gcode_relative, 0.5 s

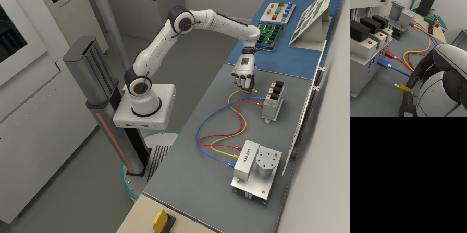R 608 131 44, 13 -27 -95, -31 -93 22, 0, tips 24 51 155, 26 80 157, 9 64 90, -15 61 79, -32 60 72. Base. Camera 544 -840 977, -25 62 -74, 97 19 -16

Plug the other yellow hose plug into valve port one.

G91 G1 X34.4 Y-8.1 Z5.4 A1.3 B3.5 C-2.9 S0.5
